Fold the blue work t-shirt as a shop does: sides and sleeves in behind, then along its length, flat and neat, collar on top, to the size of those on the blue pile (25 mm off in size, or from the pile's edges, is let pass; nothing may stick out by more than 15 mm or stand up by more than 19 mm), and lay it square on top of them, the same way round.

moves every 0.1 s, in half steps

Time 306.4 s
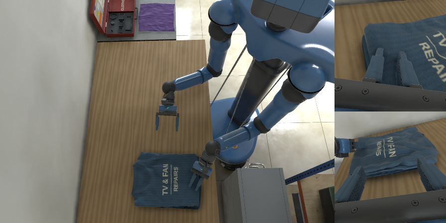C567 R490840366495524403400500505094e560844463 L523861295459550424412500548026e618843376

L501528502
L500516500
hold
hold
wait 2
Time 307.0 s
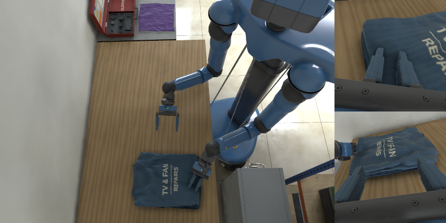C567 R490840366495524403400500505094e560844463 L523863295459550424412500548026e618843376

L500488500
L500476500
L500470500
L500468500
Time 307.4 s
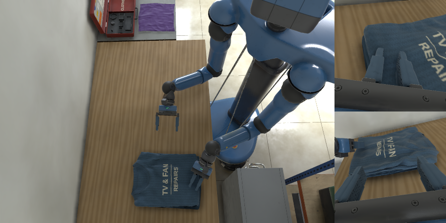C567 R490840366495524403400500505094e560844463 L523858295459550424412500548026e618843376

L499468498
L498472492
L497476477500498500500
L497480462498496501500
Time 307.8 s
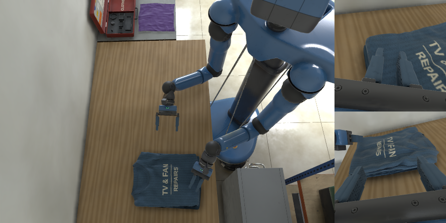C567 R490840366495524403400500505094e560844463 L523852292459550424412500547026e615843374

L498490454
L497498453500498500500
L497506453500498500500
L498514456499496498500
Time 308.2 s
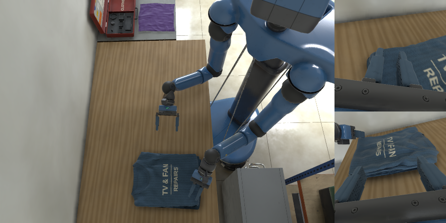C567 R490840366495524403400500505094e560844463 L522853281461550423411500545026e611842370

L499520471
L499524489
L501526497
L502530499
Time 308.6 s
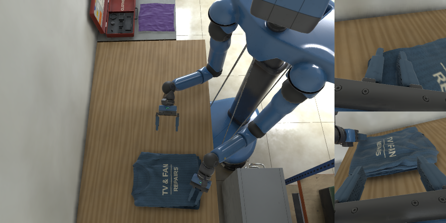C567 R490840366495524403400500505094e560844463 L522859278462550422410501544026e610841368

L501530502
L501526502
L500516500
L500506500
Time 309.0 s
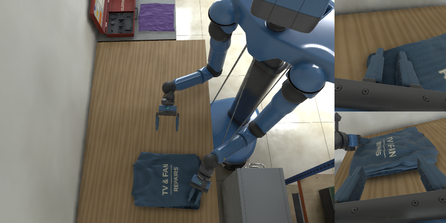C567 R490840366495524403400500505094e560844463 L522863278462550422410501544026e610841369

hold
hold
hold
R501498502 L500492500
R500494504 L500480500
